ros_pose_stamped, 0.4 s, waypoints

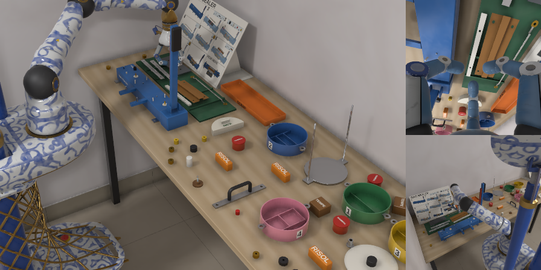R 613 90 149, -2 -6 -100, 94 -34 0, 32, tips 0 -24 133, 21 12 133, -20 12 132. Base. Camera -427 -1663 1245, 46 68 -58, 83 -56 0
pose: {position: {x: 0.6127, y: 0.0904, z: 0.1490}, orientation: {x: 0.818, y: 0.575, z: -0.025, w: 0.018}}
gripper: {position: 0.0317}
thumb: {thumb_x: 0.0000, thumb_y: -0.0240, thumb_z: 0.1327}
index: {index_x: 0.0208, index_y: 0.0123, index_z: 0.1327}
middle: {middle_x: -0.0203, middle_y: 0.0116, middle_z: 0.1323}
base: {forward: 0.0000, left: 0.0000, turn_left: 0.000}

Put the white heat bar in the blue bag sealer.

pose: {position: {x: 0.6126, y: 0.0911, z: 0.1491}, orientation: {x: 0.818, y: 0.575, z: -0.026, w: 0.019}}
gripper: {position: 0.0321}
thumb: {thumb_x: 0.0000, thumb_y: -0.0239, thumb_z: 0.1331}
index: {index_x: 0.0208, index_y: 0.0126, index_z: 0.1329}
middle: {middle_x: -0.0205, middle_y: 0.0116, middle_z: 0.1324}
base: {forward: 0.0103, left: -0.0010, turn_left: -0.056}
